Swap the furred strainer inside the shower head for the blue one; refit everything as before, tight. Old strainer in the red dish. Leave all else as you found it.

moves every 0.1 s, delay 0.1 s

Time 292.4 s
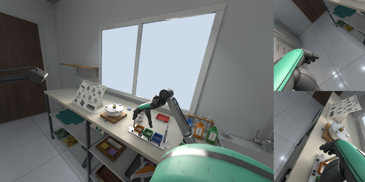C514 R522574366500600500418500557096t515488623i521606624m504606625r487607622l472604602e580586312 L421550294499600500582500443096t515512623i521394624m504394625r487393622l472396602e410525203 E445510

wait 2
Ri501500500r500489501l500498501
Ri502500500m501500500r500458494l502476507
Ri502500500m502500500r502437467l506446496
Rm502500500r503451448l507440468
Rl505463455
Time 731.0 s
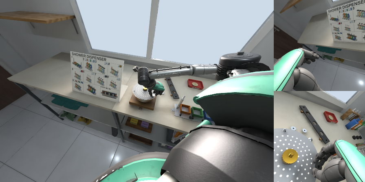C546 R534608347500600500587500549012t516533624i524557626m505561625r489543556l478541551e593541318 L415539280499600500553500415096t515512623i521394624m504394625r487393622l472396602e385528197 E468545

hold
R501500499499498500500t500513496i498493497m500493497
R501500499499496500500t500503499i500498499m500498499
R500500499500489500500t500499500i500501500m500501500
R500500499500480500500t500499500i500501500m500501500
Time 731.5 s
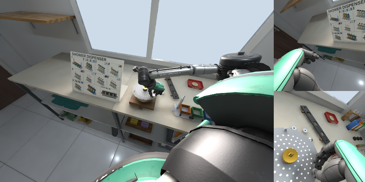C546 R534608347500600500585500552014t517532624i524558626m505561625r489543556l478541551e593541318 L415539280499600500553500415096t515512623i521394624m504394625r487393622l472396602e384528197 E468545

R500500499500464500500t500498500i500502500m500502500
R500500499500451500500t499498500i500502500m500503500
R501499498500443501500t498493500i499509500m500507500r500499502l500500501
R501499498500441501500t498492500i499510500m500508500r500498504l500499504
R501499498501441501500t499495500m501505500r500499503l500499503
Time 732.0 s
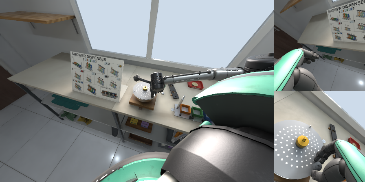C546 R534609347500600499529501596026t516526625i524565626m505567625r490542557l478541552e606537308 L415539280499600500553500415096t515512623i521394624m504394625r487393622l472396602e384528197 E468545

R500499499501442501500r500499506l501498505e530484456
R500499500501447501500l501500503
R500499500500452501500r500499505l500500503
R501499500500458501500t499501500r500500502l500500502
R501499501501462501500r500500502l501499502
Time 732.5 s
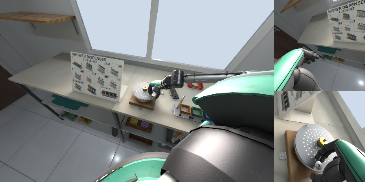C546 R534609346501600499441502581033t516523625i523571626m506571625r490540565l478540558e618530290 L415539280499600500553500415096t515512623i521394624m504394625r487393622l472396602e384529197 E468545

R502499502501465501500
R502499502501466501500
R501499502500465500500
R500500501500461500500
R499499501500457500500
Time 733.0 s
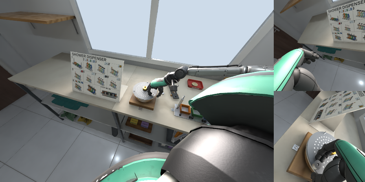C546 R535609347501600500405501532032t515524625i523571626m506571625r490540566l479539559e618528291 L415539280499600500553500415096t515512623i521394624m504394625r487393622l472396602e384529197 E468545

R500500500500451500500
R500499500500446500500
R499500500499443500500
R499500500499442500500
R500500500500441499500
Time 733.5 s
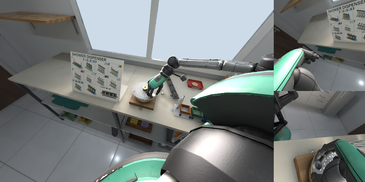C546 R535608347500600500416500446032t515524625i523571626m506571625r490540566l479539559e609534304 L415539280499600500553500415096t515512623i521394624m504394625r487393622l472396602e384529197 E468545

R500500501500441499500e464511533
R500500501500441499500
R500499501500441499500
R500500500500441498500
R500500500501441498500
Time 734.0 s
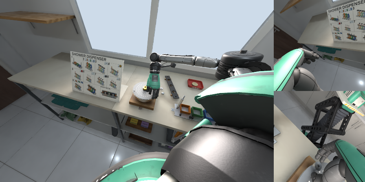C546 R535608347498600499502499400032t515524625i523571626m506571625r490540566l479539559e593540319 L415538280499600500553500415096t515512623i521394624m504394625r487393622l472396602e384528197 E468545

R500500500501453499500e482500510
R500500501501475499500
R501500501
hold
hold
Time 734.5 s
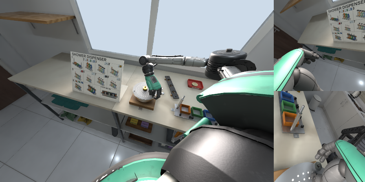C546 R535608347500600500552500414032t515524625i523571626m506571625r490540566l479539559e585541324 L415539280499600500553500415096t515512623i521394624m504394625r487393622l472396602e384528197 E468545

Rt500503500i500496500m500497500
Rt500506500i500493500m500495500
Ri500493500m500495500
Rt500505500i500493500m500495500
Rt500505500i500493500m500495500
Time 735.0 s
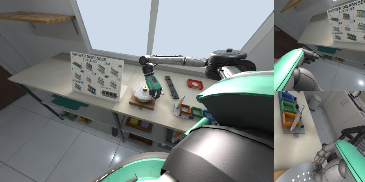C546 R535608347500600500551500414021t515529625i523564626m506566625r490540566l479539559e585541323 L415539280499600500553500415096t515512623i521394624m504394625r487393622l472396602e384528197 E468545

Rt500504500i500493500m500495500
Rt500500499i500493500m500499500
Rt500506498i500496498m500497498r500500499
Rt501514496i499493497m500494497r500500497l500500498
Rt502517495i498493496m500493497l501500497
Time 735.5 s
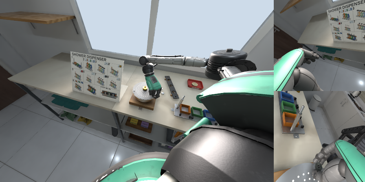C546 R535608347500600500551500414014t515531624i524558626m506562625r490540566l479539559e585541323 L415539280499600500553500415096t515512623i521394624m504394625r487393622l472396602e384528197 E468545

R499499500500501500500r500500497
R500499499500508500500i498493497m499492497r500500497l501501497
R500499499500518500500r500500497
R500499499500535500500r500500497l500500498
R500500499500549500500m500492497r500501497l500500498
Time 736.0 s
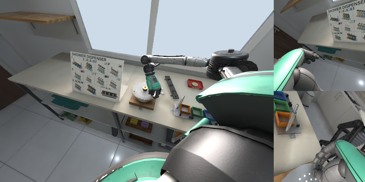C546 R535608347500600500536500407012t515533624i524558625m506562625r490540561l479540555e586541323 L415539280499600500553500415096t515512623i521394624m504394625r487393622l472396602e384528197 E468545

R500500499500557501500
R500500499500559501500t501514496r500501497l500501498
R500500500501559501500t501516495i498491497m500491497l500501498
R500500500501559501500t501518494i498490497m500490496r500501498
R500500501501559501500t501520493i498489496m500489495l500501499
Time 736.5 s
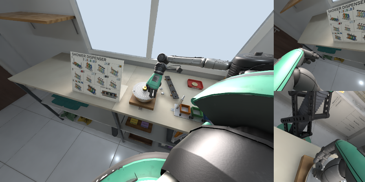C546 R535609347500600500442500418012t516534624i524558626m506563625r490541557l478541552e599539314 L415539280499600500553500415096t515512623i521394624m504394625r487393622l472396602e384529197 E468545

R500500501500559501500r500501499
R500500501500559501500r500501499
R500500502501557500500m499488495e524484464 Le501500500
R500499502501550500500
R500499502501543501500
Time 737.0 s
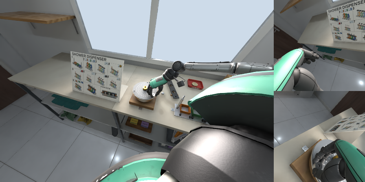C546 R535608346501600499400501506011t516534624i525558625m507563625r490542556l478542551e615530297 L415538280499600500553500415096t515512623i521394624m504394625r487393622l472396602e384528197 E468545

R501499502501538501500
R500499502501536500500e506493489
R500499501501534499500 Le501499499
R500499501501535499500e503508495
R500500501500538500500
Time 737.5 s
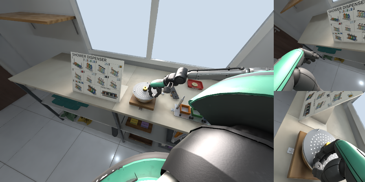C546 R534609346500600499424500565011t516534624i525557625m507563625r490542556l478542551e618527289 L415539281499600500553500415096t515512623i521394624m504394625r487393622l472396602e384528197 E468545

R501500501500544500500
R501499501500551500500
R501499502500556500500
R501500502500559500500
R501500501500559499500e463514550
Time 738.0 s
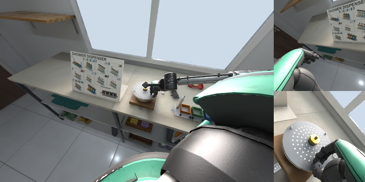C546 R534608347499600500497500600011t516534624i525557625m507562625r490542556l478542551e615532296 L415538280499600500553500415096t515512623i521394624m504394625r487393622l472396602e385528197 E468545

R502500501500559499500
R502499501500559499500
R503500500500558499500
R502499499499541499500
R502499499499519499500
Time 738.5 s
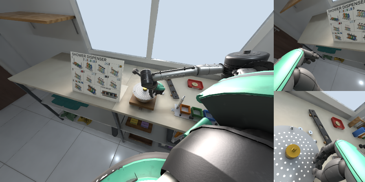C546 R534609347499600501583500556011t516533624i525557625m507562625r490542556l478542551e596539317 L415539280499600500553500415096t515512623i521394624m504394625r487393622l472396602e385528197 E468545

hold
hold
hold
R501500499500498500500t501512496i498494498m499493497
R501500499500495500500t500502500i500499500m500499500
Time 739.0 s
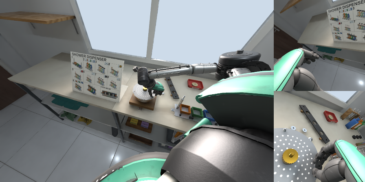C546 R534609347500600500587500549011t516533624i525557625m507562625r490542556l478542551e592540319 L415539280499600500553500415096t515512623i521394624m504394625r487393622l472396602e384528197 E468545

R501499499500489500500t500499500i500501500m500501500
R501499499500480500500t500499500i500501500m500502500
R500500499500465500500t499499500i500502500m500502500
R500500499500451500500t499498500i500502500m500503500
R501499498500443500500t498493500i500510500m500507500r500499502l500499502
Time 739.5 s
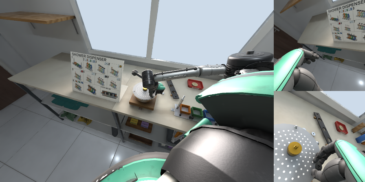C546 R534609347500600500564500577017t517530625i525559626m506565626r490542556l478542551e597539316 L415539280499600500553500415096t515512623i521394624m504394625r487393622l472396602e385528197 E468545

R501499498500440501500t498491499i499510500m500507500r500499504l500499503
R501499498500440501500t499494500m500503500l501497504
R500499498501441501500t500498500i499504500r500499506l501499505e532487453
R500499499501446501500
R500499499501452501500t500501500r500499505l500500503
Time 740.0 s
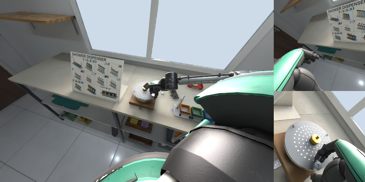C546 R534609347501600499470501595033t515522625i524570626m506570625r490541562l479539556e615532295 L415539280499600500553500415096t515512623i521394624m504394625r487393622l472396602e384528197 E468545

R501499500501457501500r500500502
R501499501501462501500r500500502l500500502
R501499502501465501500
R501499502500465501500
R501499501500464500500
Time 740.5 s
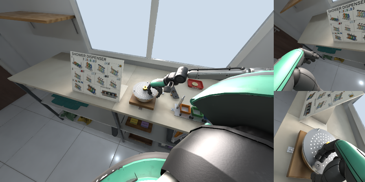C546 R535608347501600500416501554033t515523625i524571626m506570625r490540566l478539560e618528289 L415538280499600500553500415096t515512623i521394624m504394625r487393622l472396602e384528197 E468545

R500499501500461500500
R500500500500457500500
R500500500500452501500
R500500500500446500500
R500499500500443500500
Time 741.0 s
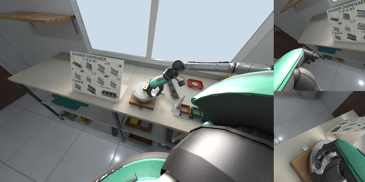C546 R535608347500600500401500483032t515523625i524571626m506570625r490540566l478539560e614531297 L415538280499600500553500415096t515512623i521394624m504394625r487393622l472396602e384528197 E468545

R499499500500441500500e469512538
R500500500499441499500
R500499501500441499500
R500501500500442498500
R500500501500442499500e464504526
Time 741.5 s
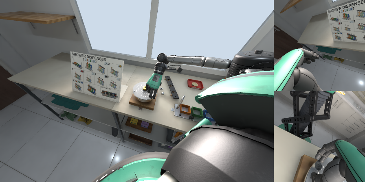C546 R535608347499600500462499407032t515523625i524571626m506570625r490540566l478539560e599538314 L415539280499600500553500415096t515512623i521394624m504394625r487393622l472396602e384528197 E468545

R500500501500441499500
R500499501501441499500
R500500500501453498500
R500500500501475498500
hold
